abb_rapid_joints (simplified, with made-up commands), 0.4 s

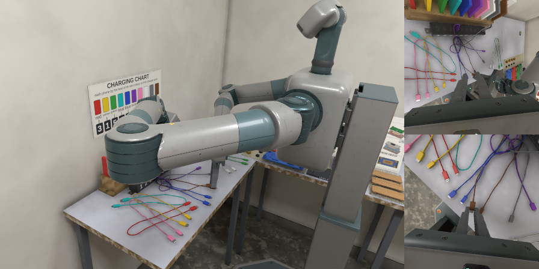R joints 74 11 -103 121 -114 81 76, 375 52 51, 0 7 -100, 61 -79 -6, 15. L joints 92 66 -97 127 -73 56 -126, 470 200 241, 0 -56 -83, 0 -83 56, 26. Torso joints 765. Base. Camera -51 961 733, 44 -80 -41, -86 -50 6
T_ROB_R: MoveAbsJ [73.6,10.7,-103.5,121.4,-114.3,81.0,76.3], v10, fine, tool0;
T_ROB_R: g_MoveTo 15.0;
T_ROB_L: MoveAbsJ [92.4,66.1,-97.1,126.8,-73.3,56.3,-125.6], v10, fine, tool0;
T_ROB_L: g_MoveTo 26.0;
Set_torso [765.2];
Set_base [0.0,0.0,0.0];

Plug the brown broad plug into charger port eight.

T_ROB_R: MoveAbsJ [74.1,35.0,-97.9,123.8,-111.7,50.7,34.7], v300, fine, tool0;
T_ROB_R: g_MoveTo 0.1;
T_ROB_L: MoveAbsJ [89.8,52.8,-100.3,128.3,-86.3,48.8,-108.8], v300, fine, tool0;
